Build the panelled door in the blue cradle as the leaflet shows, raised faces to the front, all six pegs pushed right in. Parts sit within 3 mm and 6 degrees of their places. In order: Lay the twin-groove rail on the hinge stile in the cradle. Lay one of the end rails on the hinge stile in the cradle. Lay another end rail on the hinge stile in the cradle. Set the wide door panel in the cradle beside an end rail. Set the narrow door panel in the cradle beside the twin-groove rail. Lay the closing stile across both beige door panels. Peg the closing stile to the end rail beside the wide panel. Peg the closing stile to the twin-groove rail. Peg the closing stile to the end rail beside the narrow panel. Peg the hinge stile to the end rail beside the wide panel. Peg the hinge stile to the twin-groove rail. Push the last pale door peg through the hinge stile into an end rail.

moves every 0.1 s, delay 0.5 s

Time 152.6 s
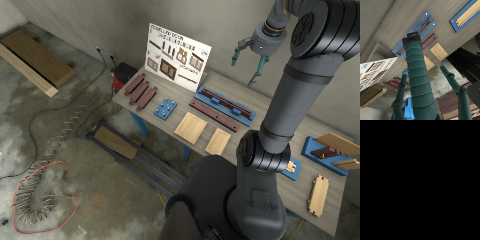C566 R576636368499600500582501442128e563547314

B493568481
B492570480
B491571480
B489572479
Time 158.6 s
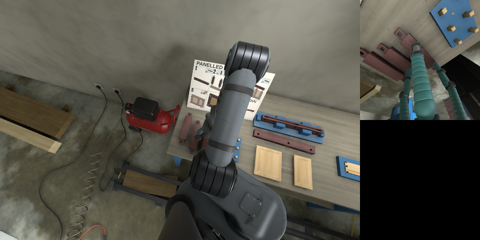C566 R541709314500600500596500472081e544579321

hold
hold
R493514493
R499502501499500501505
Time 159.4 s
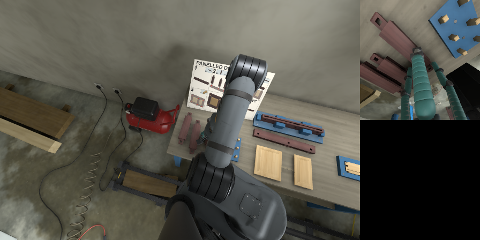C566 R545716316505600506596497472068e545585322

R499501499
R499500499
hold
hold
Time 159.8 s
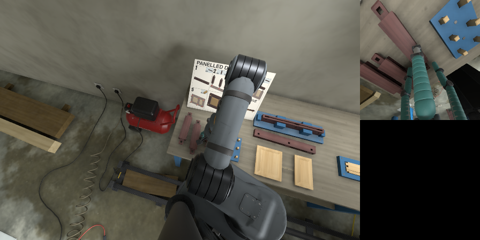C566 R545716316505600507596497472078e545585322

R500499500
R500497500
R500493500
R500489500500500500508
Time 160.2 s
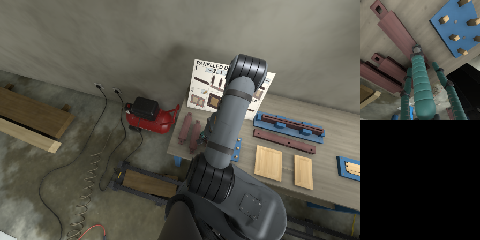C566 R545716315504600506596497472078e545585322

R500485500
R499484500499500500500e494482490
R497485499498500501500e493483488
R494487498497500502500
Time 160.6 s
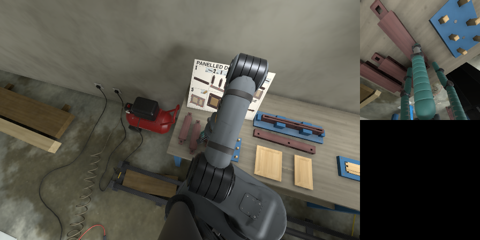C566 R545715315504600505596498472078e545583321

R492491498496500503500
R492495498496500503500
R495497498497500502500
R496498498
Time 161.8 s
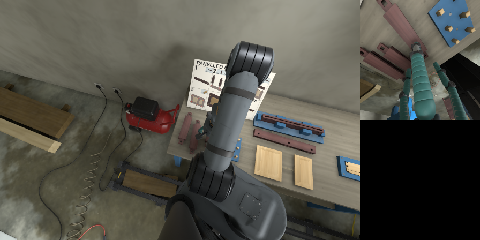C566 R541704314500600499596500472086e541572317

hold
hold
hold
hold
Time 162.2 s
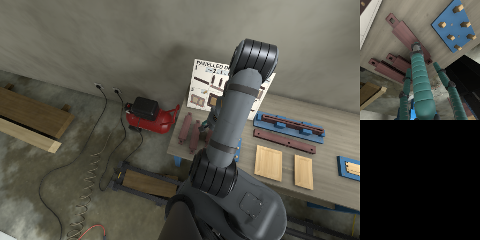C566 R547704326500600499593500463086e546572321

hold
R503505500
R505512499
R507520498
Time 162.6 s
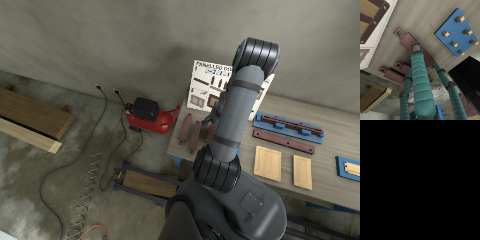C566 R549706329500600500592500460086e547574323

R508526498
R505526499
R502521500
R500514500
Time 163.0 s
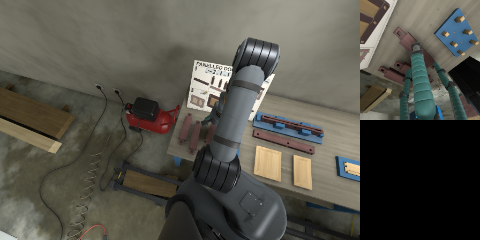C566 R550707329500600500592500460086e549576324

R499508500500500500464
hold
hold
R500500500
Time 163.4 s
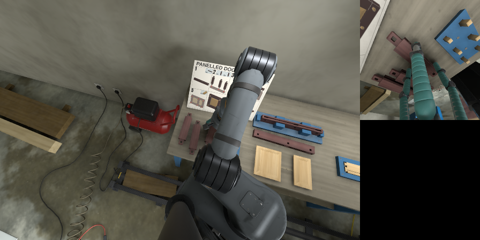C566 R553718329499600500592500460086e552587327

hold
hold
hold
hold
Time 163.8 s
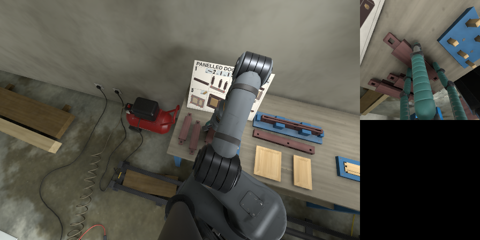C566 R552721329499600500592500460075e552589328

R500500500
R500496500
R501490500
R506480501502499499500
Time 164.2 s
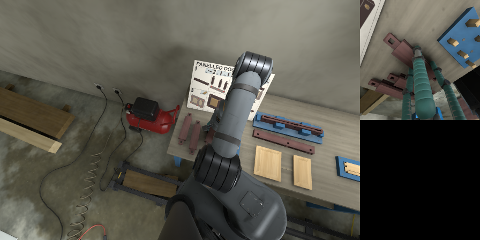C566 R552721329499600500592500460064e552589328

R513473503504498499500
R524470505507496499500
R536471508510494499500
R546472509515493498500
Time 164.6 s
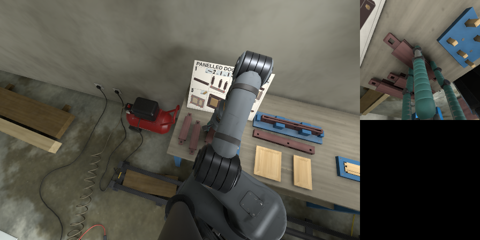C566 R553719329500600500592500460064e552587327

R553472509518492497500
R555473508521493496500
R555474507522493496500
R555476506523494495500
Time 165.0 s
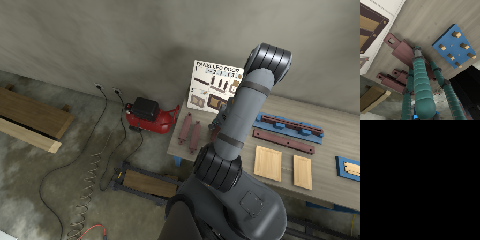C566 R563707331502599511594502466064e560575320

R555478505524496494500
R559478503526497494500
R564478502529497493500
R566481500530498493500
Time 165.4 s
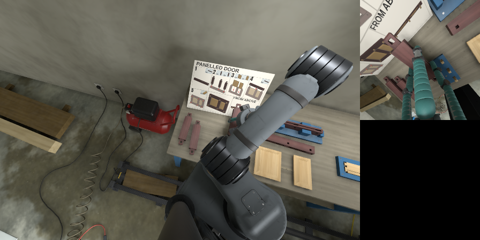C566 R586695334505592540597504478064e583569305

R567484499529500493500
R566487498528503493500
R566491498527504493500
R567496498524506494500
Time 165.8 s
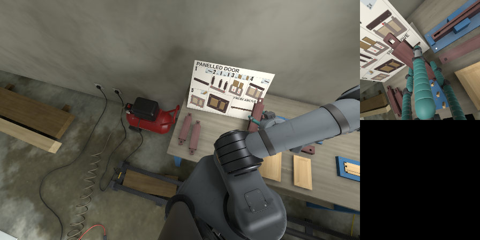C566 R612685336510570571599502485064e608575284

R566501498522507495500
R560504499518507497500
R551506499514507498500
R538505500510507499500
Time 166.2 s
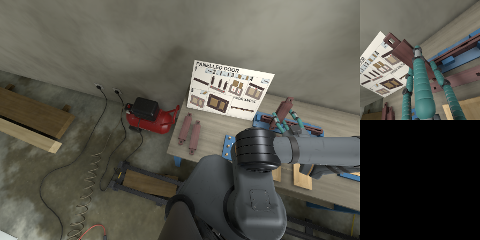C566 R641679335516534593599498484064e628596267

R525504501506505500500
R513503502503503500500e486513506
R505502502501502500500
hold
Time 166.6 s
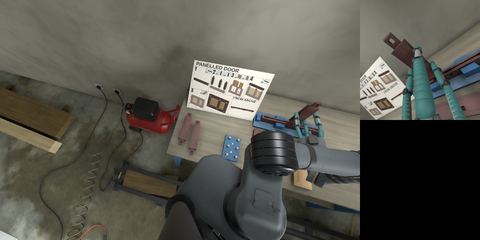C566 R666680334524506597597499476064e638618264

R500500501
hold
hold
hold
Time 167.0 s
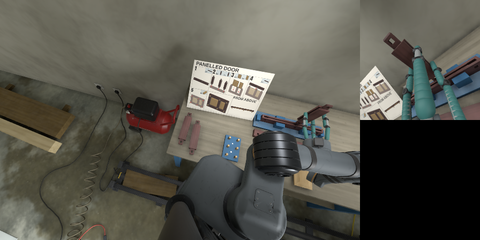C566 R673680334528500596596500472064e636624265

hold
hold
R501501499
R502503498
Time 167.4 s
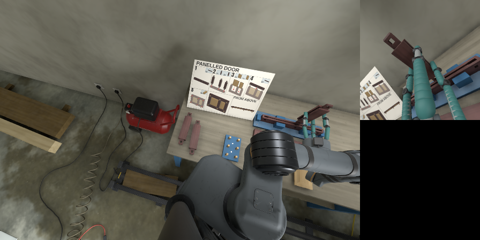C566 R673680334529500596596500471064e636624266

R503503497
R502503497
hold
hold
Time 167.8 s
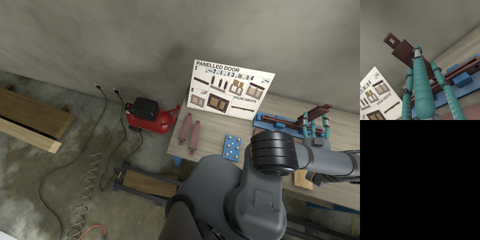C566 R673680334529500596596500471064e636624266

hold
hold
hold
R501500500
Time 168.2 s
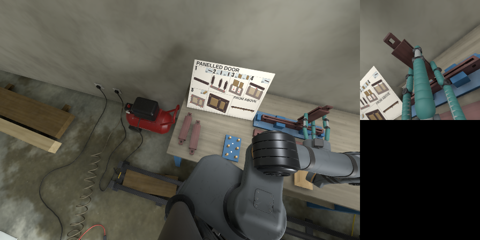C566 R674681333529500596596500471064e636625265

R501501500500499500500
R500502500
R500503499499500500500
R500504500
R500505500
R500506500
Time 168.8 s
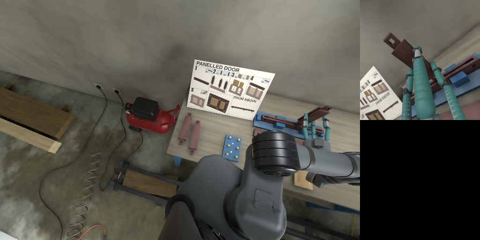C566 R674682333528500596596500472064e637626265

R500506499
R500506499
R500505500
R500505500
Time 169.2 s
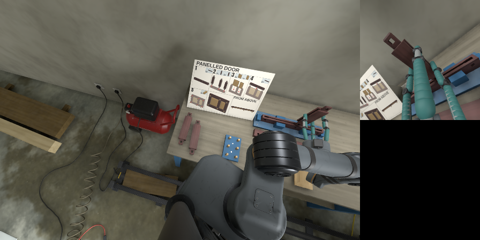C566 R674683333528501596596499472064e637627265

R500506499
R500506499
R500505499
R500505499
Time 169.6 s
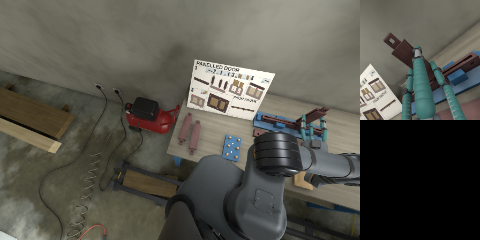C566 R674686333528501596596499472064e637630265

R500506500
R500506500
R499505500
R499504499
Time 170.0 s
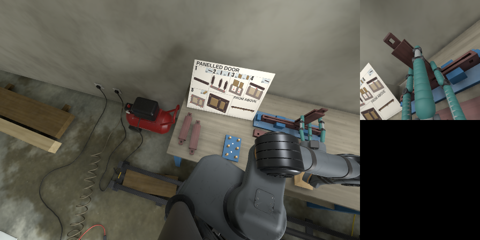C566 R674688333528501596596499472064e636632264

hold
R500504500
hold
R500500500500500500500
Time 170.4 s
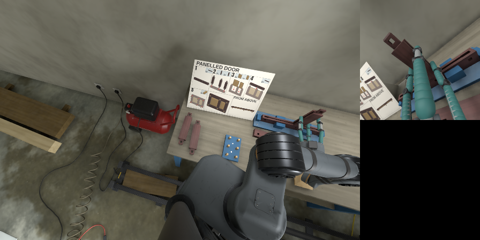C566 R674691333528500596596500472064e636634264

R500500500499500500500
hold
hold
hold
hold
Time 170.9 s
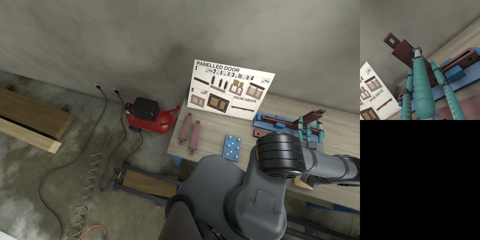C566 R675691333528500596596500472064e637635265

R500501500500499500514
hold
R500501500499500500500
hold
hold
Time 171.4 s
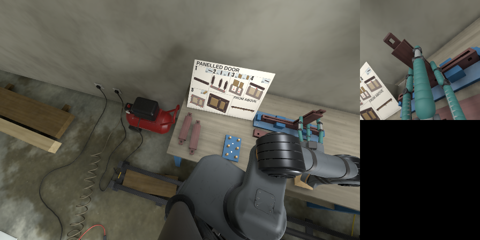C566 R674691333528500596596499472064e636634264

hold
hold
hold
R499499499
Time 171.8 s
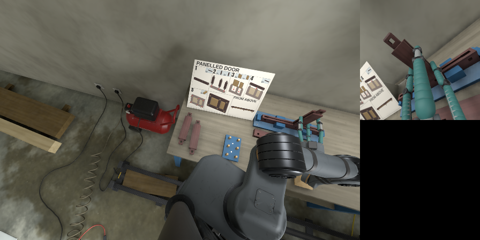C566 R674691333528501596596499472067e637634264

R498499494
R495499489
R488498484498499501500
R478499483495499502508
